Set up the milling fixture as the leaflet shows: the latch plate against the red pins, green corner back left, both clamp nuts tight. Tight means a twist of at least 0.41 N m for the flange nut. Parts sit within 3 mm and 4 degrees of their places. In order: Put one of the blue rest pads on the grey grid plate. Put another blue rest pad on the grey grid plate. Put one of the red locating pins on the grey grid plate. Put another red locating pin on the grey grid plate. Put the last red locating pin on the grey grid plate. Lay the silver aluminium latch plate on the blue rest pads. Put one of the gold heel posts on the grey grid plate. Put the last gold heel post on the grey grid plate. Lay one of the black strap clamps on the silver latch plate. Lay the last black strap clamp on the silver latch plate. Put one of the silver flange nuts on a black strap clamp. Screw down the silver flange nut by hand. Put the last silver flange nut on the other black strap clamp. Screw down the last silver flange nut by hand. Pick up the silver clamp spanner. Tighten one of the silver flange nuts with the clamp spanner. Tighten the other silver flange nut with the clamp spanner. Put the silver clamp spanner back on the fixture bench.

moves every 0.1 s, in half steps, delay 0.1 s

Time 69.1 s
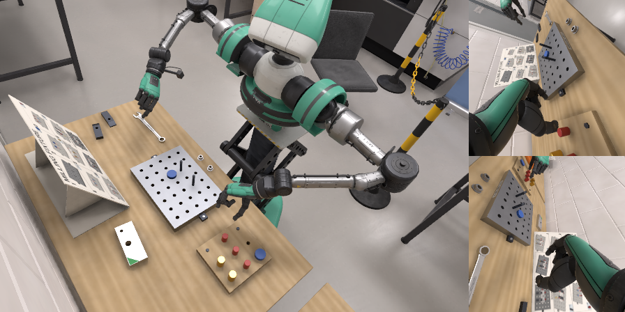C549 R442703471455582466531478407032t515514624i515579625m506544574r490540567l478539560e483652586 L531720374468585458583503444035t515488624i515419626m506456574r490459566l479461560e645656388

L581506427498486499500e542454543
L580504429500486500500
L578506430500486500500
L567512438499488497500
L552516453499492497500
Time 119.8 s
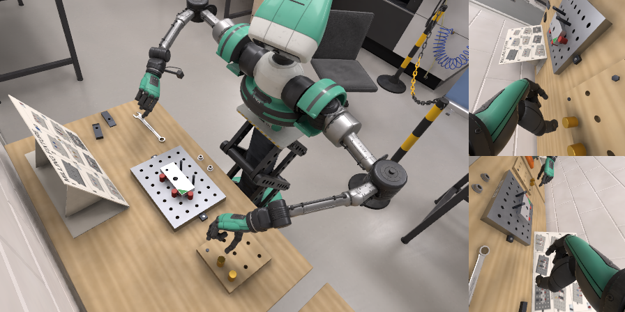C549 R442703471454582466531478407032t515514624i515579625m506544574r490540567l478539560e483652586 L522718347466584458582504444033t515486624i515420625m507456575r490460566l478461560e634663380

L515526476
L508534486498502499500
L502524495
hold
hold
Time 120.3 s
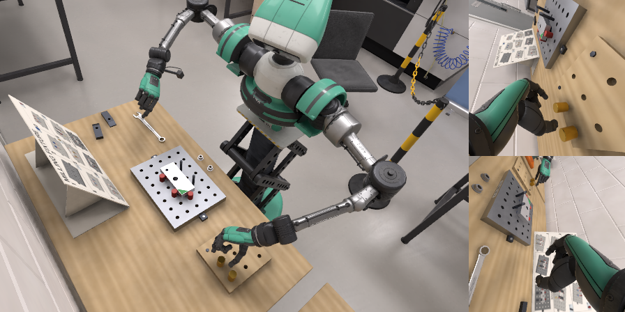C549 R442703471454582466531478407032t515514624i515579625m506544574r490540567l478539560e483652586 L525724342464582456579502439033t515486624i515420625m507456575r490460566l478461560e634664380

hold
hold
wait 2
L500512500t500494500i500505500
L500524500
L500530500500502500500t500494500i500505500
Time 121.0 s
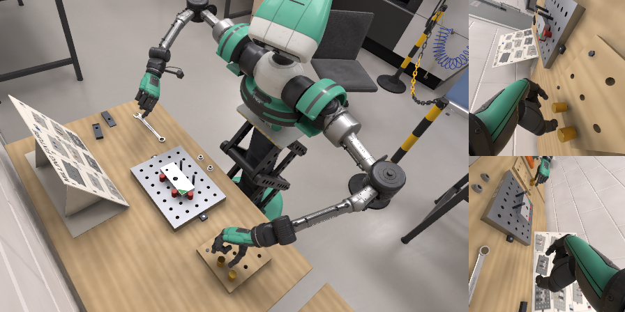C549 R442703471454582466531478407032t515514624i515579625m506544574r490540567l478539560e483652586 L525726342465582456579501439029t515484624i515423625m507456575r490460566l478461560e633665380

L500526500t500496500i500505500
L499516502t500496500i500505500e495494496
Lt500496500i500505500e498496499
L500498500t500496500i500505500
Lt500496500i500505500
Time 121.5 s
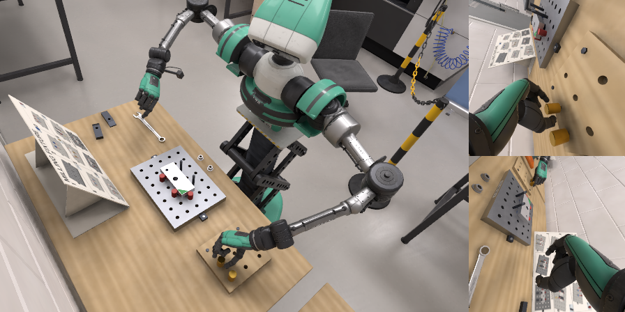C549 R442703471454582466531478407032t515514624i515579625m506544574r490540567l478539560e483652586 L525731342464582456579502439019t515477624i515430625m507456575r490460566l478461560e632665379

Lt500496500i500505500
Lt500495500i500505500
Lt500495500i500505500
Lt500495500i500503500
Lt500497499i500504499m500500499
